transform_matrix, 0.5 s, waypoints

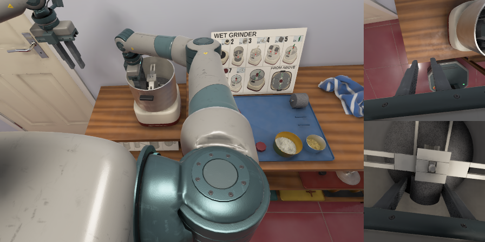R 674 36 86, 0 0 -100, -100 -2 0, 82. L 623 250 284, 0 0 -100, 0 -100 0, 30. Base. Camera 26 -210 767, 55 6 -83, 1 -100 -6
right matrix: 0.017 -1.000 -0.003 0.674 -1.000 -0.017 0.000 0.036 0.000 0.003 -1.000 0.086; gripper: 0.082
left matrix: 1.000 0.004 -0.002 0.623 0.004 -1.000 -0.004 0.250 -0.002 0.004 -1.000 0.284; gripper: 0.030
base: 0.000 0.000 0.000

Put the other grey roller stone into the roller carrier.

right matrix: 0.017 -1.000 -0.005 0.673 -1.000 -0.017 0.000 0.025 0.000 0.005 -1.000 0.209
left matrix: 1.000 0.004 -0.002 0.623 0.004 -1.000 -0.004 0.251 -0.002 0.004 -1.000 0.285
